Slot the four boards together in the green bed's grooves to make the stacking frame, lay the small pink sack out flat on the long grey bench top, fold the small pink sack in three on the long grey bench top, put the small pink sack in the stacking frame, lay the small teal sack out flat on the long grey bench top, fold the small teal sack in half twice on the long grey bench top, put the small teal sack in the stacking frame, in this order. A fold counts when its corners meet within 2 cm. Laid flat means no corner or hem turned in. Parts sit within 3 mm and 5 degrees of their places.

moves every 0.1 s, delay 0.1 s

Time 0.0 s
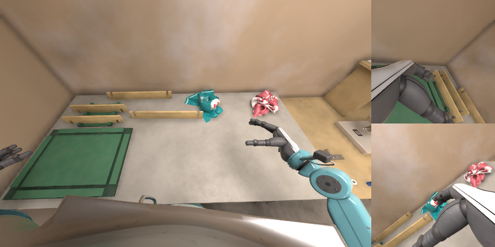C554 R561595311412522542546514588096t515488623i521606624m504606625e599596198 L372590289536528589591471472096t515512623i521394624m504394625e413573176 E505554

hold
R501501501500500498500t500506501i500494501m500494500 L500502505499501501500t500494501i500506501m500506500e498506504
R503502504501499495500t500511501i500489501m500488500 L499506512498503503500t500489501i500511501m500512500e495516512
R505503508502499491500t500511501i500488501m500488500 L498511523497506506500t500489501i500512501m500512500e490527524
R507505511502498487500t500512500i500488500m500488500 L497517534495510508500t500488500i500512500m500512500e481528533
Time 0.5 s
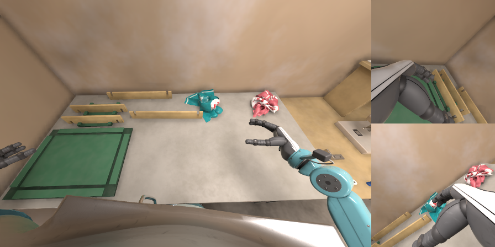C554 R562596312413526542546510588087t515496624i521597626m504598625e600596199 L372592293538530587591473469087t515504624i521403626m504402625e412576179 E505554

R509507512502498484500t500512500i500489500m500488500 L497519542494512510500t500488500i500511500m500512500e469519537
R510508513503498483500t500512500i500489500m500488500 L497521544493512511500t500488500i500511500m500512500e464508536
R509508513503498483500t500513500i500489500m500488500 L497521544493512511500t500487500i500511500m500512500
R509507514503498483500t500512500i500488500m500488500 L497520544494512511500t500488500i500512500m500512500
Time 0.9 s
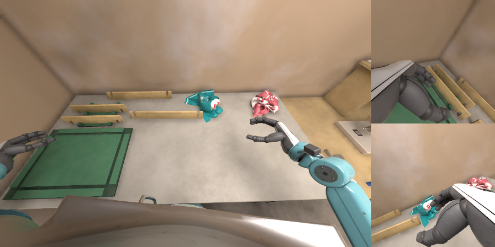C554 R566600317420543541544497590060t515509624i521584626m504584625e604595204 L371601310547544577588482456059t515491624i521416626m504416625e401584193 E505554

R509507514503498483500t500510500i500489500m500489500 L497521544494511511500t500490500i500511500m500511500
R509507513503498483500t500507500i500495500m500495500 L497521544494511511500t500497500i500505500m500505500
R509507513503497483500t500502500i500497500m500496500 L498521544493512511500t500498500i500503500m500504500
R509508513503498483500t500499500m500499500 L498521544493512511500t500497500
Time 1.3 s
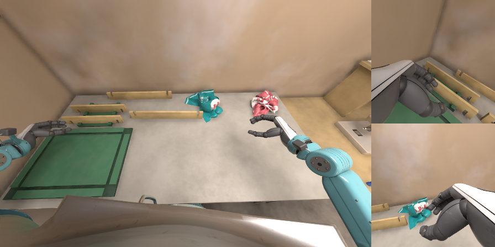C554 R570604323431560540538482591037t515521624i521573626m504573625e607595211 L370611328552558563581491442038t515481624i521427626m504427625e387583211 E505554

R509508513503498483500t500505499i500494499m500496499 L498521545494512511500t500496499i500504499
R509508513502498483500t500502500i500499500m500499500 L498521545494512511500t501487498i500510498m500505499
R509508513502498484500t500507499i500496499m500498499 L498521543494511511500t500497500i500502500m500501500
R508508513503498484500t500499500i500502500m500501500 L498520542494511511500t500502501i500497501m500499500
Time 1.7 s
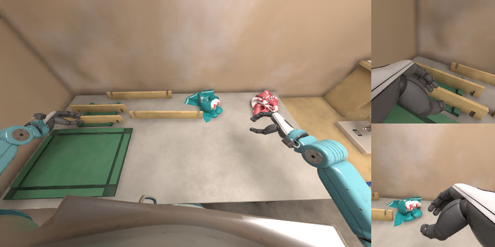C554 R574608329447574541529471591032t515523624i521569625m504570625e610594217 L370621346552571547570497428026t516474623i521434624m504431625e377578233 E505554

R507507511503498485500i500502500 L498518538494510509500i500494501
R506505509502498488500 L499515532495508508500
R504504506501499491500 L501512524497506506500
R503502504501499494500 L501507516498504504500
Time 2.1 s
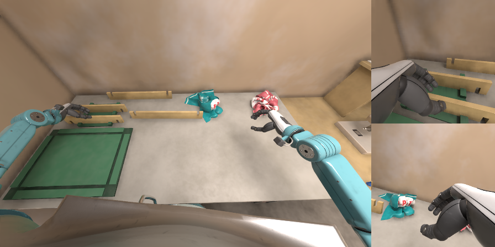C554 R577611333460581542520463591033t515523624i521571625m504571625e611594221 L369627359548580536560499420033t515477625i521429625m504429625e379578254 E505554

R501501502 L501503508499502502500
L501501503
hold
L500500500
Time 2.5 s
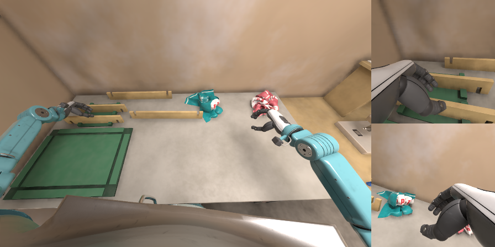C554 R578611334464583542517461591034t515522624i521571625m504571625e611594222 L369630364546583532557500418034t515478625i521429625m504429625e382579260 E505554

hold
B499503494
B498512480
B496523462
B495532449
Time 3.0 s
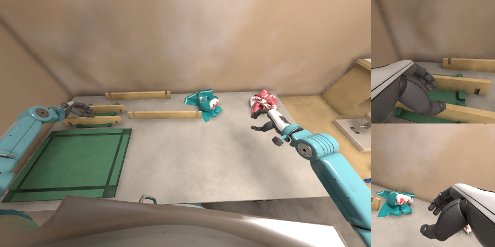C554 R578611334464583542518461591034t515522624i521571625m504571625e610594223 L368629364546583532557500418034t515478625i521429625m504429625e381579260 E505554

B495536442
B495534444
B495528453
B497519468
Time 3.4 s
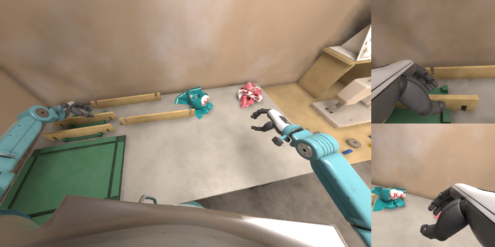C554 R578611334464583542518461591034t515522624i521571625m504571625e611594222 L369630364546583532557500418034t515478625i521429625m504429625e382579260 E505554

R501501500 B499508486
B500501497
B500500499
B500502497
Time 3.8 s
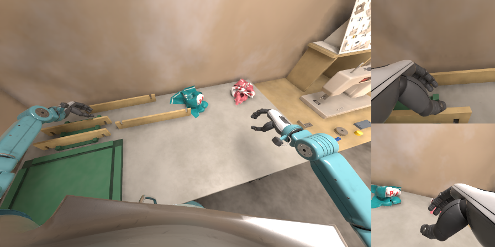C554 R578611334464583542518461591034t515522624i521571625m504571625e611594222 L369630364546583532557500418034t515478625i521429625m504429625e382579260 E505554

B499503495
B499504493
B499506491
B499507489
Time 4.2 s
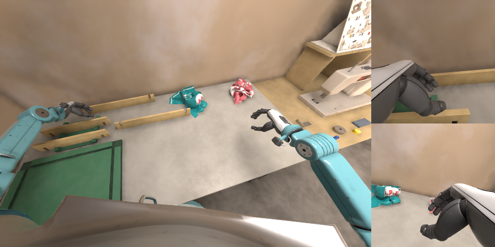C554 R578611334464583542518461591034t515522624i521571625m504571625e611594222 L369630364546583532557500418034t515478625i521429625m504429625e382579260 E505554

B498507488
B498508487
B498509486
B498509485
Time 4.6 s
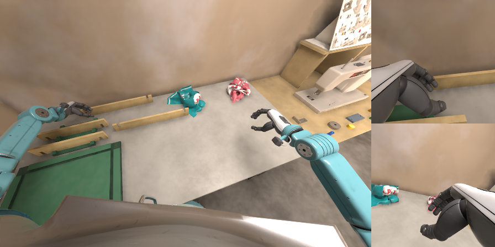C554 R578611334464583542518461591034t515522624i521571625m504571625e611594222 L369630364546583532557500418034t515478625i521429625m504429625e382579260 E505554

B499509485
B499510484
B498510483
B498510483
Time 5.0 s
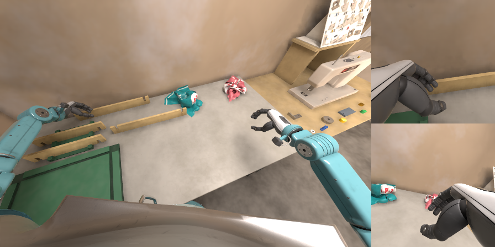C554 R578611334464583542518461591034t515522624i521571625m504571625e611594222 L369629364546583532557500418034t515478625i521429625m504429625e382579260 E505554

B498510483
B498510483
B498510483
B498510483
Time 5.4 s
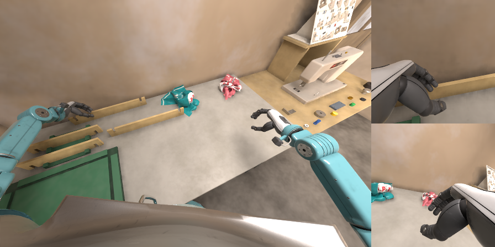C554 R578611334464583542518461591034t515522624i521571625m504571625e610594222 L369630364546583532557500418034t515478625i521429625m504429625e381579261 E505554

B498510483
B498510484
B498509486
B499508487
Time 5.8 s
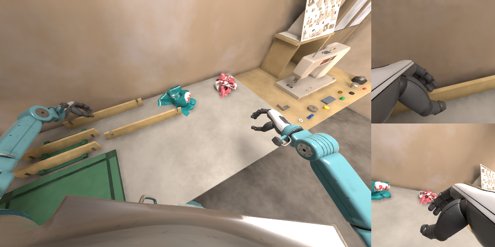C554 R578611334464583542518461591034t515522624i521571625m504571625e610594222 L369630364546583532557500418034t515478625i521429625m504429625e381579261 E505554

B499508487
B499507488
B498506490
B499505491
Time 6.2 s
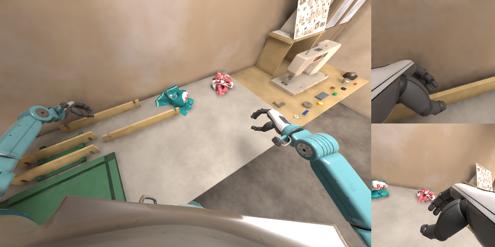C554 R578611334464583542518461591034t515522624i521571625m504571625e611594222 L369630364546583532557500418034t515478625i521429625m504429625e382579260 E505554

B499504493
B499503494
B499503496
hold
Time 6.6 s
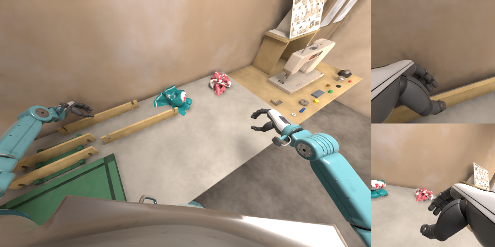C554 R578611334464583542518461591034t515522624i521571625m504571625e611594222 L369630364546583532557500418034t515478625i521429625m504429625e382579260 E505554

B500501499
B500500498
B500501497
L500500500 B500503496
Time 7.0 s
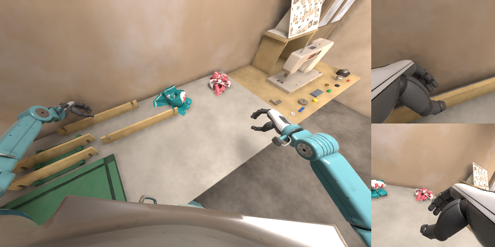C554 R578611334464583542518461591034t515522624i521571625m504571625e611594222 L369630364546583532557500418034t515478625i521429625m504429625e382579260 E505554

B499504495
B499504494
B499504492
B499505492
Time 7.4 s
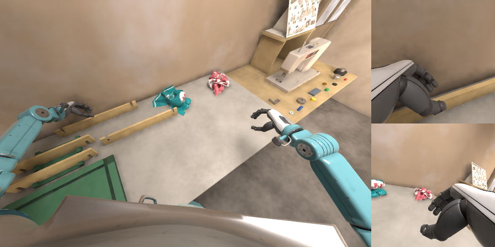C554 R578611334464583542518461591034t515522624i521571625m504571625e611594222 L369630364546583532557500418034t515478625i521429625m504429625e382579260 E505554

B499505492
B499504493
B500504493
B500504494
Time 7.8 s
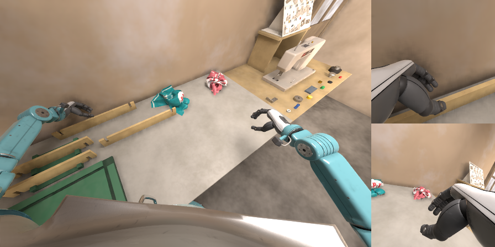C554 R578611334464583542518461591034t515522624i521571625m504571625e611594222 L369630364546583532557500418034t515478625i521429625m504429625e382579260 E505554

B499503495
B499502497
hold
hold
